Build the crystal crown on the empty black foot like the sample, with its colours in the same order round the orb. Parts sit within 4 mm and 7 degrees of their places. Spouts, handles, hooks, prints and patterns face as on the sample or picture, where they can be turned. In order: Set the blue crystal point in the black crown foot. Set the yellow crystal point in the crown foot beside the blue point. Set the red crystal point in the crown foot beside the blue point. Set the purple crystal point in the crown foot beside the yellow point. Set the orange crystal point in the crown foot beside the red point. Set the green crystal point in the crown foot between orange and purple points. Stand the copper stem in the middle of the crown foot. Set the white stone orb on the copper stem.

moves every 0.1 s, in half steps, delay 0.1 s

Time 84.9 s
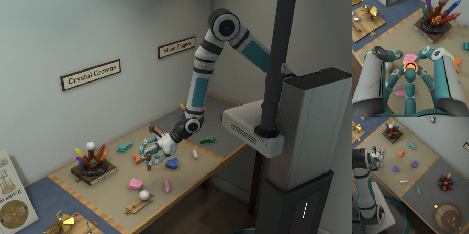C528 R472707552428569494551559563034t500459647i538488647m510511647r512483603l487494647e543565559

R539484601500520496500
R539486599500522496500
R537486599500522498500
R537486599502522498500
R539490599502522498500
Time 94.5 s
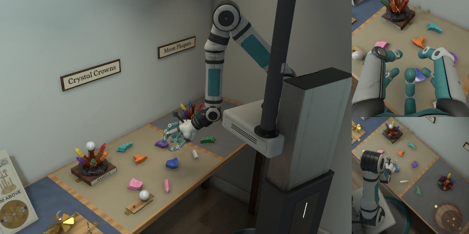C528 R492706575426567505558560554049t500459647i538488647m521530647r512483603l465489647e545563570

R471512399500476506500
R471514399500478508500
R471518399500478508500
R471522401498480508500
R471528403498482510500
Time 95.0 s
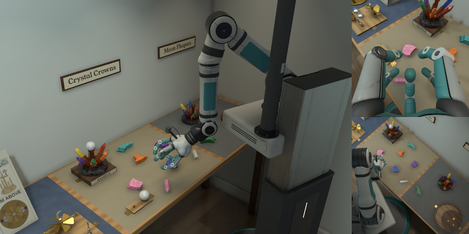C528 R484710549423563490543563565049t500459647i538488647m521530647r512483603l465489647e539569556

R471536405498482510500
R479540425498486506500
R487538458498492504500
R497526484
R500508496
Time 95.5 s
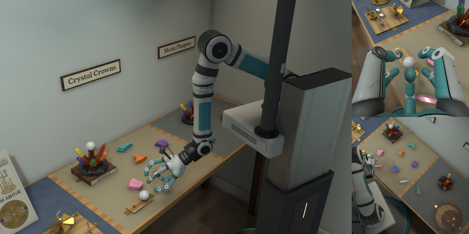C528 R477720527421558479530566569049t500459647i538488647m521530647r512483603l465489647e533582543

R502498500
hold
hold
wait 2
R500498504
hold
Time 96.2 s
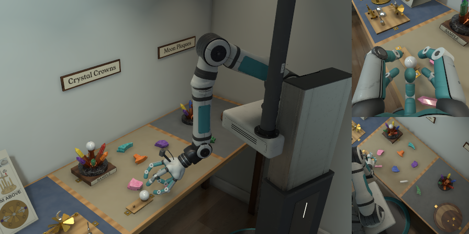C528 R476722527421557478529566569049t500459647i538488647m521530647r512483603l465489647e532584542

hold
R500500500
R492510498
R482520495
R476526493
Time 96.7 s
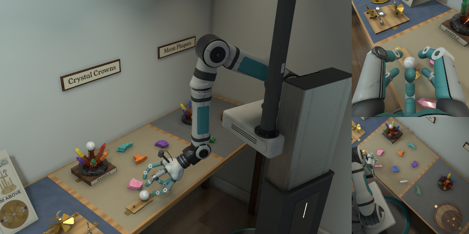C528 R474724526421557478529566569049t500459647i538488647m521530647r512483603l465489647e531586542

R476528493
R478524495
R482518495
R488512498
R492508498
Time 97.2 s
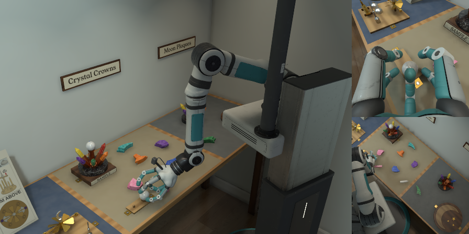C528 R468731525421557478529566569049t500459647i538488647m521530647r512483603l465489647e528593541

hold
R502500500
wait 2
Rm495494502l507502502
hold
Rm496494501l507502501
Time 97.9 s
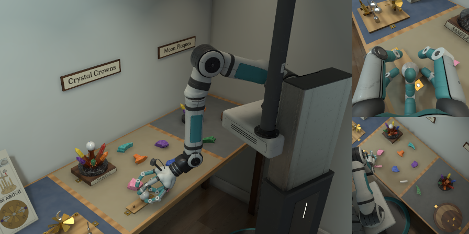C528 R467731524421557478529566569047t500459647i538488647m520528648r512483603l467489648e528594541

Rm494491499l509503500
Rm494491498l510503499
Rm494491498l509503500
Rm492491497l510504499
Rm491491497l511506497
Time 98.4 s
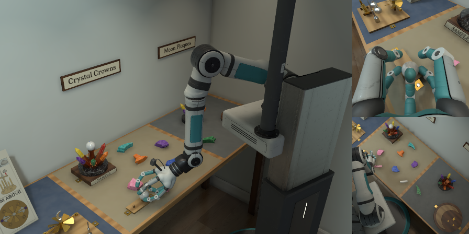C528 R468731524421557478529566569043t500459647i538488647m517521649r512483603l473490650e528594541

Rm491492497
hold
hold
R502486506
R505470516500502500500
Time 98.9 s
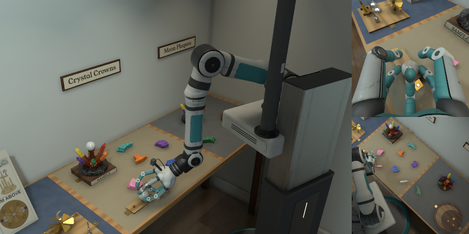C528 R468731525421557478529566569042t500459647i538488647m517520651r512483603l473490651e528593542

R518464551500508496500
R529464583502514494500
R533468599502516492500
R535474601500516492500
R535476601500518492500
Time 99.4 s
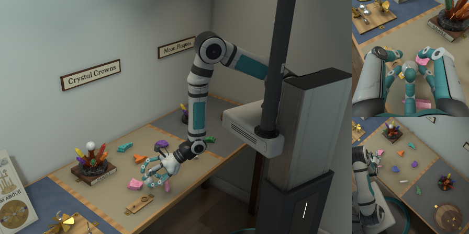C528 R474722544422562487540564566042t500459647i538488647m517521651r512483603l473490651e531581555

R535476601500520494500
R535478601500522494500
R535480601500522494500
R535482601498522496500
R535482601498522498500
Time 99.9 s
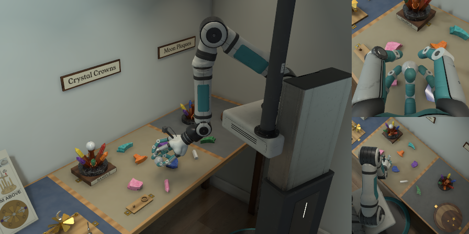C528 R483717569425566500554561557042t500459647i538488647m517521651r512483603l473490651e535574569

R535482599500524498500
R535480601500524498500
R535482601500524500500
R535484601500524500500
R535484599500524500500
